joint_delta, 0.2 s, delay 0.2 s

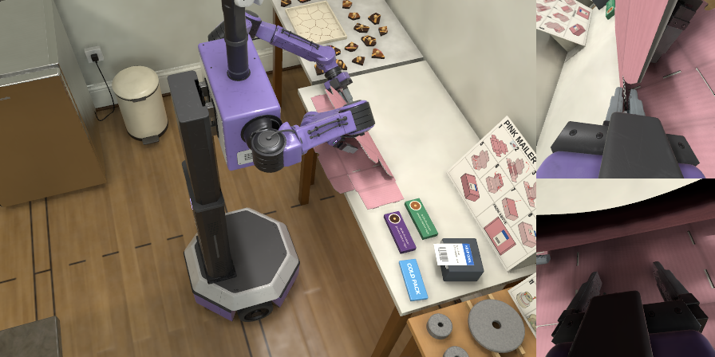R joints 92 -7 41 100 -123 -83 162, 460 25 21, 74 1 -68, 2 -100 0, 94. L joints 38 55 115 85 -35 -50 -124, 517 166 50, 20 -85 -49, -75 19 -63, 13. Torso joints 831. Base. Camera -202 -1156 1626, 16 56 -82, 96 -29 -1

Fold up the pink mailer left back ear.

R491499495486499520487500 L459508526520497540401496 T499 B500500500
